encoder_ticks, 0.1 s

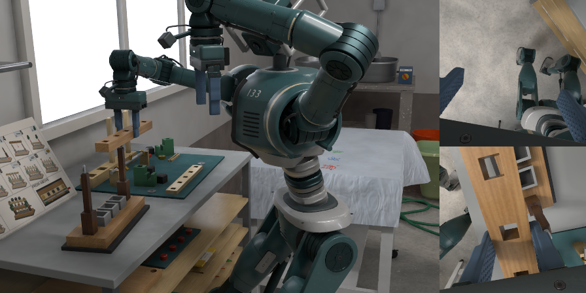R joints 103 42 -84 104 -77 102 4, 433 -167 261, 0 0 -100, 86 -51 0, 40. L joints -5 124 44 110 -43 107 -137, 300 298 419, 0 0 -100, 0 -100 0, 110. Torso joints 410. Base. Camera 536 1329 613, -24 -94 -26, -97 25 -2
3222,2527,1095,3233,1176,3209,2099,40,1987,3458,2550,3299,1553,3263,484,110,410,0,0,2048

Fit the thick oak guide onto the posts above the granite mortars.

3223,2532,1096,3238,1176,3209,2099,29,1989,3460,2552,3301,1557,3262,488,110,410,13,22,2095
